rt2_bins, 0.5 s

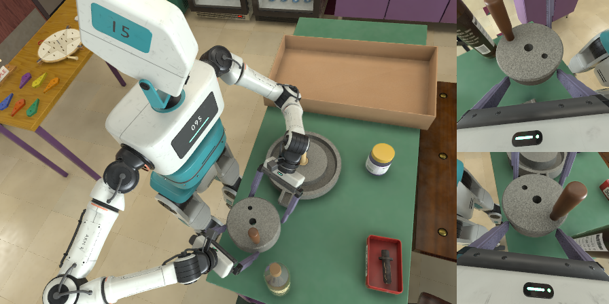R 355 -182 84, 10 60 -80, 99 -15 0, 128. L 377 -31 84, -11 -61 -79, -99 15 2, 128. Base. Camera 621 -327 1083, -41 35 -84, 83 54 -18

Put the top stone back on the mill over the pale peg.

0 131 153 168 128 128 130 0 130 155 166 127 129 128 0 128 128 128
